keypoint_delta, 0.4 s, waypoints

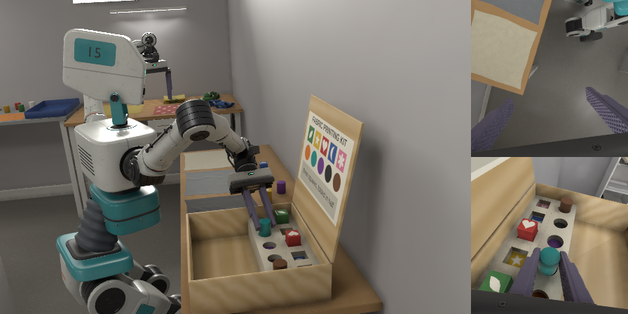R 52 548 999, 23 61 -76, -96 0 -29, 33. L -380 334 1820, 0 100 -1, -82 -1 -57, 128. Base. Camera 642, -2 33 94, 100 5 0

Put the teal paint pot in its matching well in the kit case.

R500510500494499498506499501 B500500500
